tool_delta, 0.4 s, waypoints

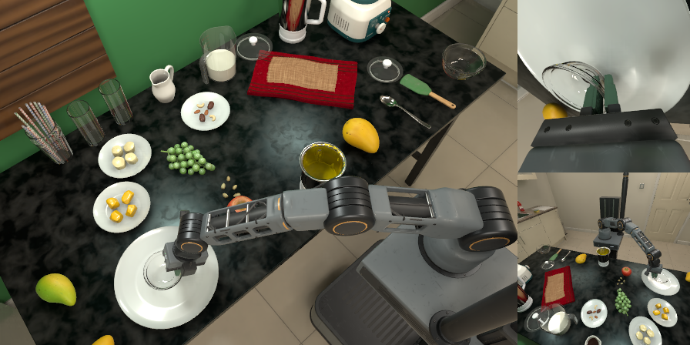R -212 1021 322, -32 94 -10, 89 34 29, 7. Camera 1056, -1 86 51, 100 1 0

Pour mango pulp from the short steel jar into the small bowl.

R501501501500500500535
